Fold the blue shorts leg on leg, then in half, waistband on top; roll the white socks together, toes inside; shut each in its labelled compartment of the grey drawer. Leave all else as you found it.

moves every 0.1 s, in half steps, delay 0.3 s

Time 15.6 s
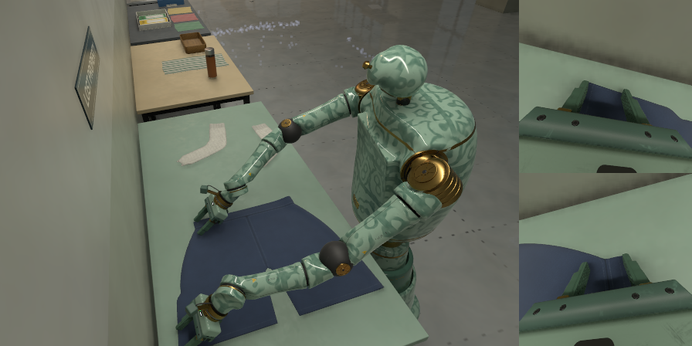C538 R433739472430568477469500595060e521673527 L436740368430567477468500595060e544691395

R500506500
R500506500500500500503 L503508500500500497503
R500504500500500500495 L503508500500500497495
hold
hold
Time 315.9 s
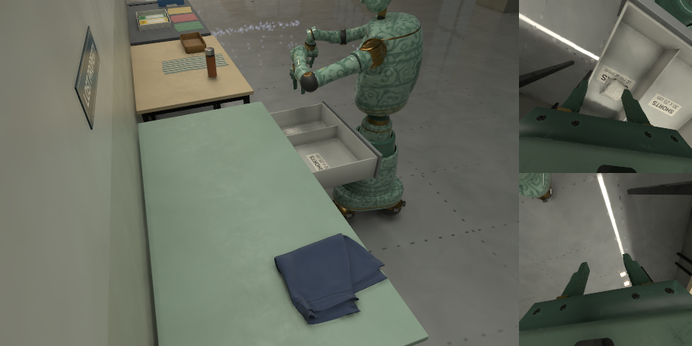C538 R565719790486597519402490483061e628685822 L549722712505600506556502417062e553675636

R486500488503492497500 L502496517502472496500
R486500488504494499500 L503496519504470496500
R485500486503494500500 L503496519504470496500
R486500488503494500500 L502498517503472497500
R486500488503492497500 L502498517503472497500
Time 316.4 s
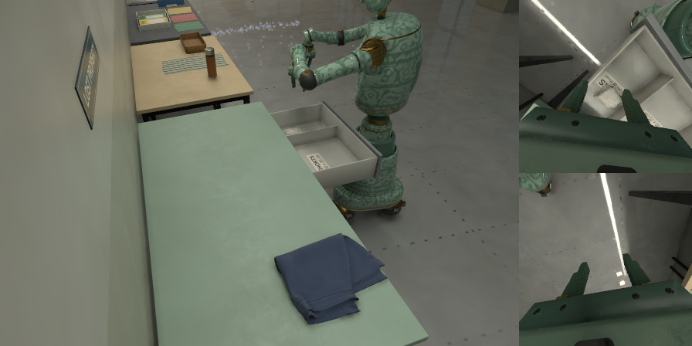C538 R561719787487597521403492476061e624684818 L549721717507599511577502436062e552673638

R485500489503492497500 L502498517503470497500
R485500486504492499500 L505498517504472496500
R486500488504492499500 L505498517507474496500
R485500486504492499500e486490488 L505498517510474499500
R485500486504492499500e485486489 L505498517510472499500
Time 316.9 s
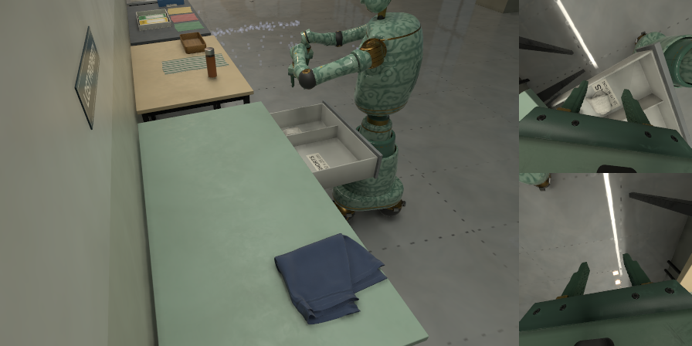C538 R556719783487597523405495469061e619684814 L550721722506599515592501461062e551673640

R485498486504492499500 L505498517510474499500
R485500489501492499500 L505500517510474499500e504516499
R485500489501492499500 L505500517510474499500
R486500488504492499500 L506498519510474499500
R486498488504492499500 L508498517510476499500
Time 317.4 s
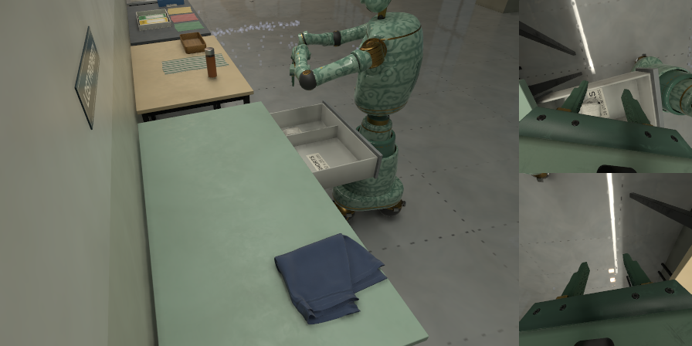C538 R552720780487596525407498462061e615682810 L551720726503597524599501483062e552674640

R485500486504492499500 L506498516510476499500
R485500486504494499500 L506498516510476499500
R485500486503492497500 L508500517510476499500
R485500489503492497500 L508500517508476500500
R486500488503492500500 L508498517507476499500
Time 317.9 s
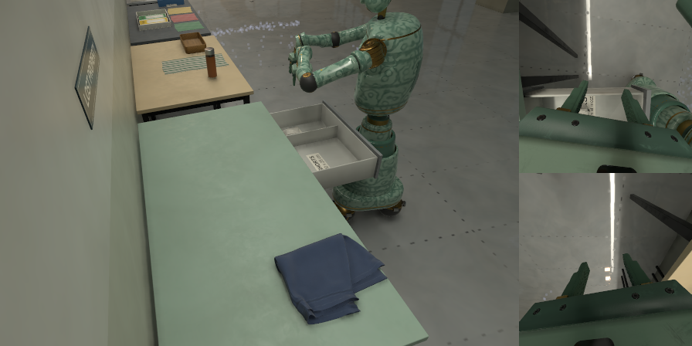C538 R548720777487595527410501455061e612682805 L552720731497594533600500508062e553677640

R485500486503492500500 L508498517509476498500
R485500486504494499500 L508500515510476499500
R486500488503494497500 L508500515508478500500
R486500488503492497500 L506500516508478500500
R486500488503492500500 L506500516508478500500
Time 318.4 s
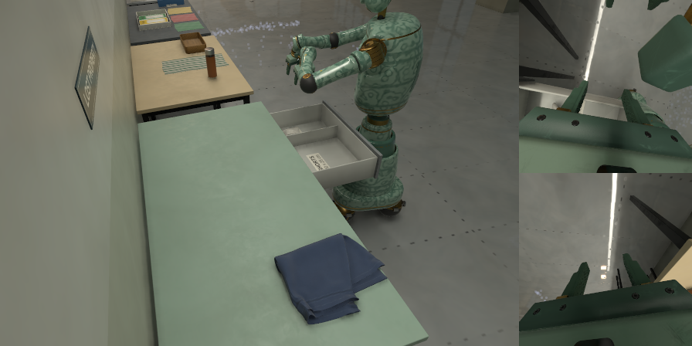C538 R543720773487595530414504449061e608682799 L554720737489591540594497533062e553680642

R486500488503494500500 L508500515507478499500
R486498488504494499500 L509500513507480499500
R485498489504494499500 L509500513508480500500
R490500492 L505500509506486500500
R497500497500498500500
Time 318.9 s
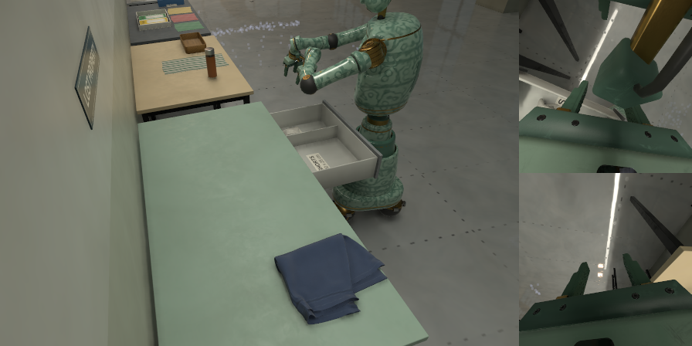C538 R539721770487594532418508443061e605681794 L556721741480588543585493553062e554682645

hold
hold
hold
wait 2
R501498501
hold
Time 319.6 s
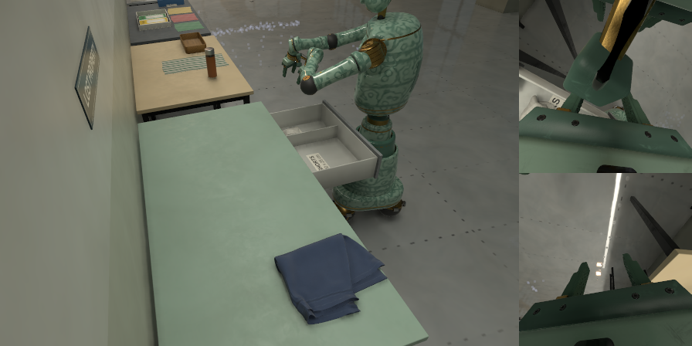C538 R537721769487594533420509441061e604681791 L556721742477587544580492559062e554684647

R501498501
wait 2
B500501501
B497505505
B493511512
B489517519
B484523526
L501498499 B481529532
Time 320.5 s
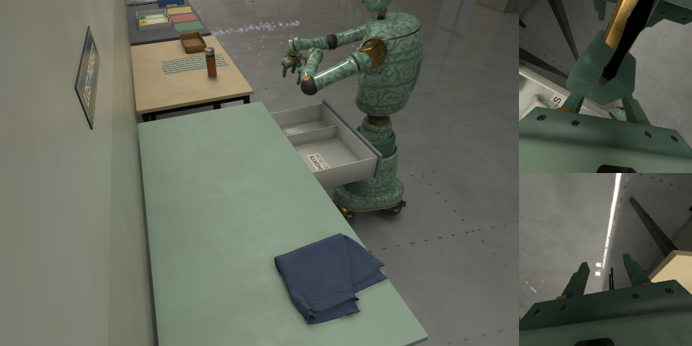C538 R537721766486594532420509440061e604681789 L556721740476587544580492560062e555684645

B478533537
B475536541
B473539544
B472541546
B472541547
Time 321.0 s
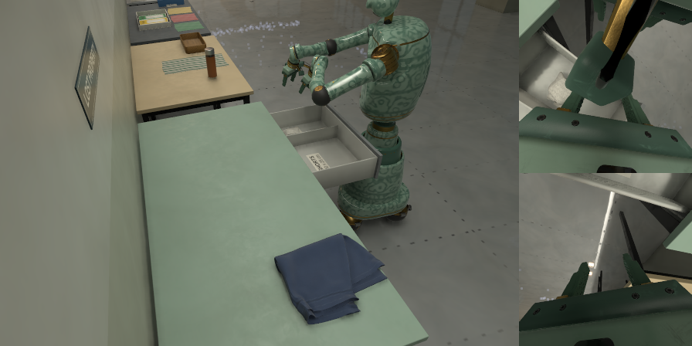C538 R534721732483594530428509431061e598681766 L557721708471587541572492569062e565684618

B473540546
B474539543
B475536540
B478532537
L501498501500500500500 B481529532
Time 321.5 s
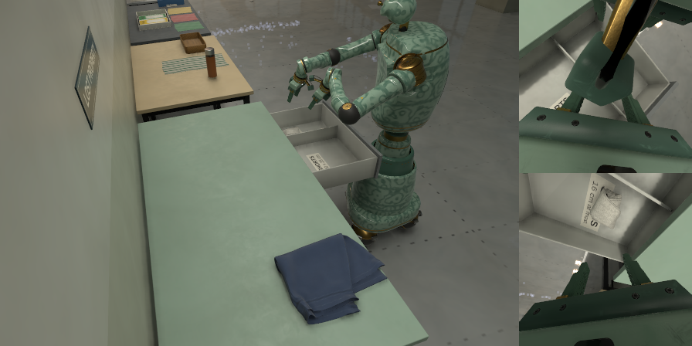C538 R538721682477594527441509420061e595681727 L564721663464586535559492580062e588684575

B485523526
B489517519
B493511512
B497505505
L500500503 B500506506
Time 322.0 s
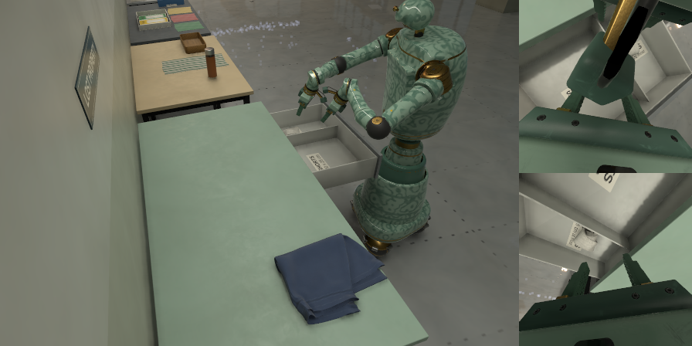C538 R545721650474593525451509413061e597681697 L573721633460586531549491587062e611684546

B502515513
B503525521
B504534530
B505543537
B505550543
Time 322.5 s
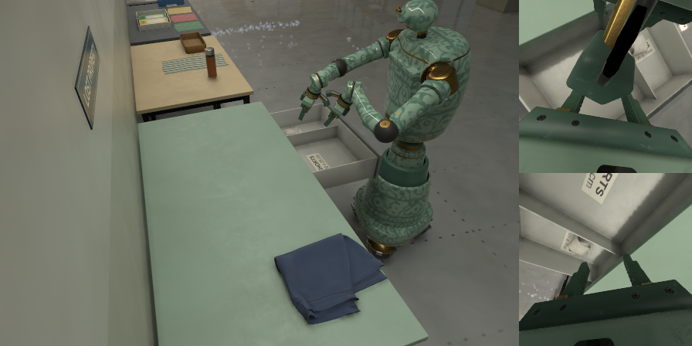C538 R546721636473594522455509411061e596681688 L576721621459587529545492589062e616684537

B505555548
B505558551
B505560551
B505559550
B505556549
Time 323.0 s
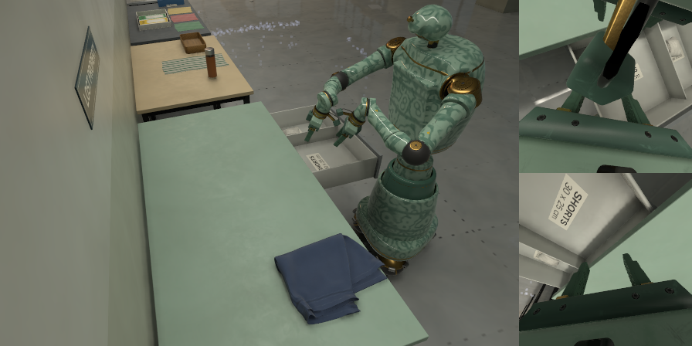C538 R549721586470594518470509405061e590681648 L580721575455587522530491595062e632684502

B505551545
B504544538
B503536531
B503527523
B502517514
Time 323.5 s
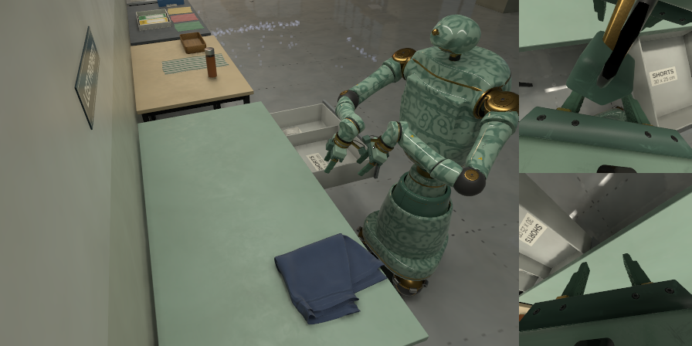C538 R560721534467594513486509401061e591681597 L592721529452586514513491599062e660684462

L498500504 B501507506
B502501502
B503501502
B505502503
B508503504
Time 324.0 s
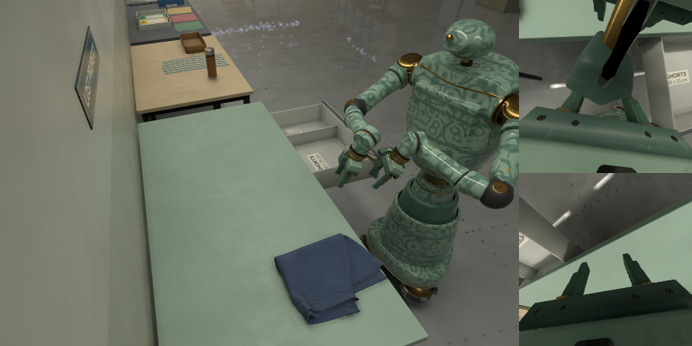C538 R568721511466593511494509401061e594681577 L601721509451586511506491599062e673684447

B510504505
B511505506
B513506508
B516507509
B517508510
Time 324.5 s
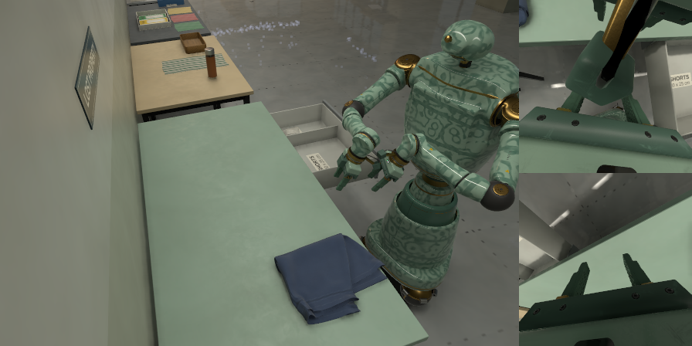C538 R566721506466594510496509400061e591681573 L599721505451586510504491600062e672684444

B518509511
B520509511
B521510512
B522511513
B523511514
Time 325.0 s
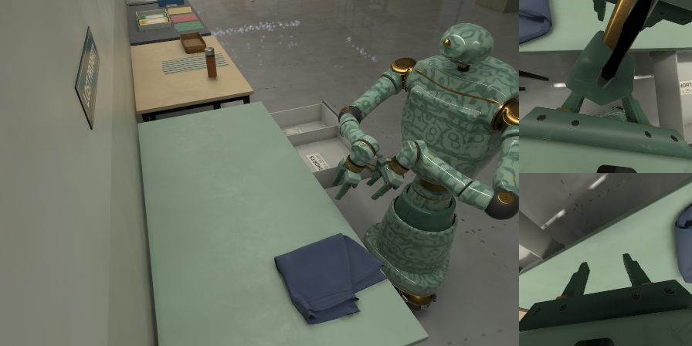C538 R562721493466594509499509400061e585681561 L595721492450586508501491600062e671684435

B524512514
B525512514
B525512515
B525512515
B525512514
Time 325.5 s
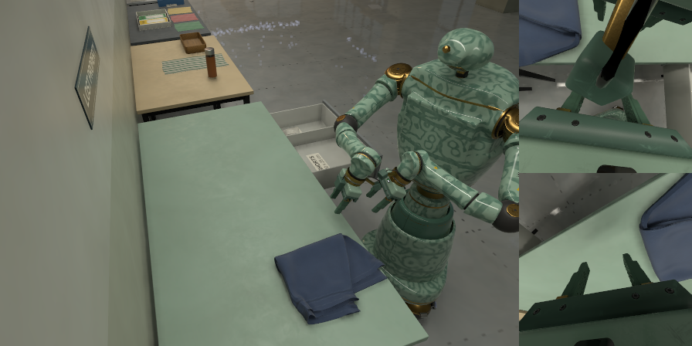C538 R558721474465594507505509401061e578681544 L591721476450586505495491600062e669684423

B525512514
B524511515
B523511514
B523511513
B522511513
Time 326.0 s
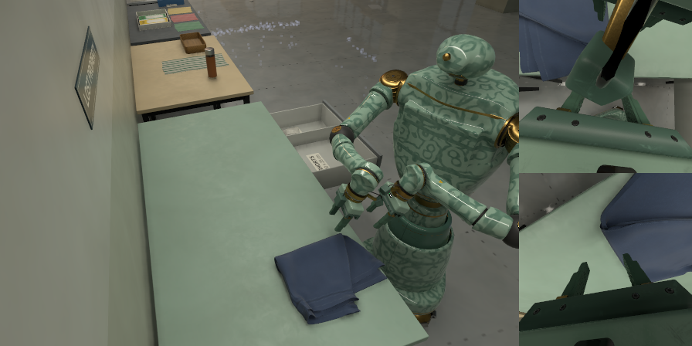C538 R555721454465594505510509401061e570681524 L587721457450586502490491599062e669684408

B521510512
B519509511
B518509511
B517508510
B515507509
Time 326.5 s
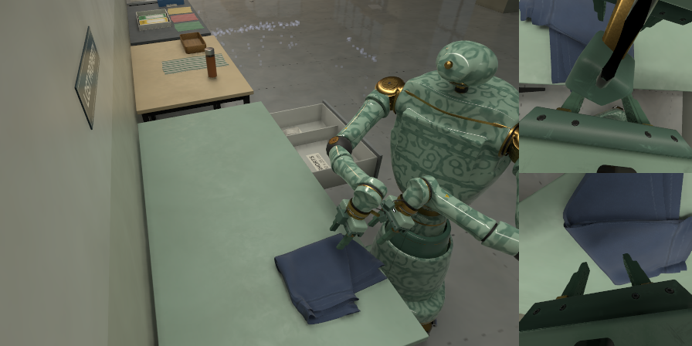C538 R553721437465594503515509402061e565681506 L585721442450586500485491599062e669684396

B513506508
B511505506
B509504505
B507503504
B505502503
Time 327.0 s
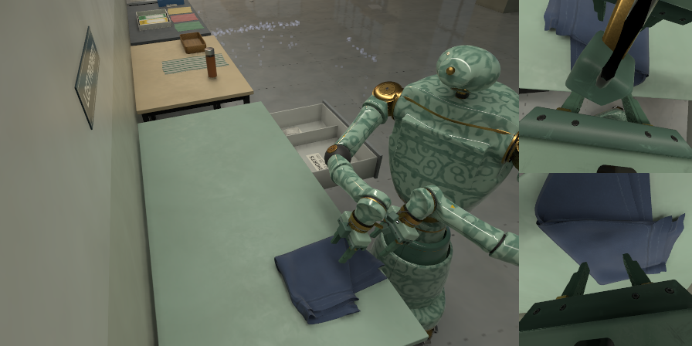C538 R552721423465594502519509402061e561681494 L584721429450586498481491598062e669684387

hold
B501501501
B502500501
B505498502
B508497503
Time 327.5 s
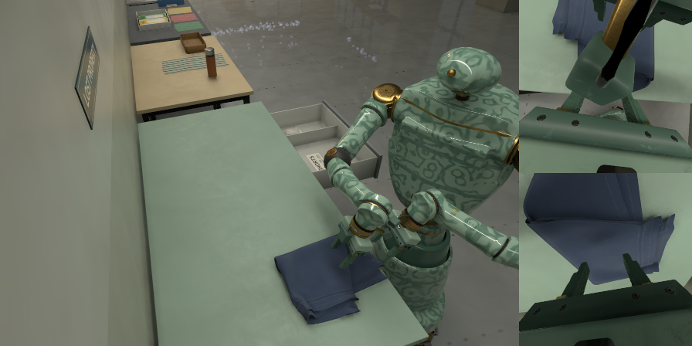C538 R552721419465594502520509402061e560681489 L584721425450586498480491598062e669684384

B511496504
B514496505
B516495506
B518494506
B520494507
